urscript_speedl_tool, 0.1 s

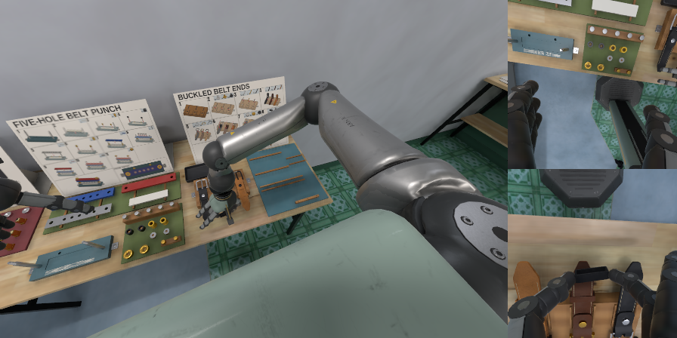R -112 634 250, -9 99 -4, -90 -10 -43, 40, tips 0 -30 145, 23 93 137, 0 28 147, -23 95 136. L -442 354 120, 0 100 0, 93 0 37, 126, tips 0 76 145, 23 -74 147, 0 -74 147, -23 -74 147. Base. Head -22 54. Camera 701, 0 81 59, 100 0 0

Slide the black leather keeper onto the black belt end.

speedl(in_tool([0.038, 0.184, 0.033, -0.08, -0.08, 0.33]), a=5) # right
rq_move(204) # right
set_thumb([0.000, 0.000, 0.000]) # right
set_index([0.000, 0.000, 0.000]) # right
set_middle([0.000, 0.000, 0.000]) # right
set_ring([0.000, 0.000, 0.000]) # right
speedl(in_tool([0.000, 0.000, 0.000, 0.00, 0.00, 0.00]), a=5) # left
rq_move(0) # left
set_thumb([0.000, 0.000, 0.000]) # left
set_index([0.000, 0.000, 0.000]) # left
set_middle([0.000, 0.000, 0.000]) # left
set_ring([0.000, 0.000, 0.000]) # left
set_base([0.000, 0.000, 0.00])
set_head([0.00, 0.00])
